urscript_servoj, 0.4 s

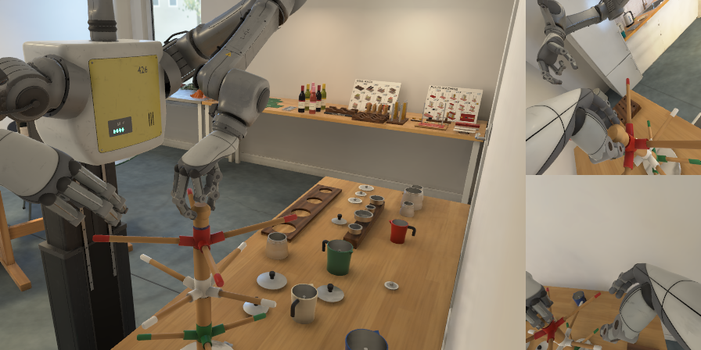R joints -20 81 30 111 -71 56 -155, 464 -401 493, 5 64 -77, 100 -9 -1, 58, tips 13 14 134, 26 88 136, 7 88 135, -11 43 71. L joints 120 26 -105 110 132 -19 -26, 457 -170 398, 0 1 -100, 25 97 1, 31, tips 14 -24 134, 25 -70 134, 7 -71 135, -11 -44 64. Torso joints 902. Base. Camera 905 -744 727, -45 83 -34, 87 49 2
servoj([-0.3410, 1.4054, 0.5218, 1.9348, -1.2313, 0.9800, -2.7035]) # right
rq_move(113) # right
set_thumb([0.013, 0.014, 0.134]) # right
set_index([0.026, 0.088, 0.136]) # right
set_middle([0.007, 0.088, 0.135]) # right
set_ring([-0.011, 0.043, 0.071]) # right
servoj([2.0858, 0.4501, -1.8321, 1.9276, 2.3056, -0.3384, -0.4487]) # left
rq_move(179) # left
set_thumb([0.014, -0.024, 0.134]) # left
set_index([0.025, -0.070, 0.134]) # left
set_middle([0.007, -0.071, 0.135]) # left
set_ring([-0.011, -0.044, 0.064]) # left
set_torso([0.902])
set_base([0.000, 0.000, 0.0000])

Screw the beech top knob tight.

servoj([-0.3450, 1.3980, 0.5239, 1.9317, -1.2304, 0.9834, -2.7132]) # right
rq_move(111) # right
set_thumb([0.012, 0.014, 0.134]) # right
servoj([1.7403, 0.3153, -1.3944, 1.5354, 2.3637, -1.2201, -1.2979]) # left
rq_move(217) # left
set_thumb([0.015, -0.039, 0.131]) # left
set_index([0.025, -0.067, 0.133]) # left
set_middle([0.007, -0.066, 0.133]) # left
set_ring([-0.011, -0.045, 0.061]) # left
set_torso([0.904])
set_base([0.000, 0.000, 0.0001])
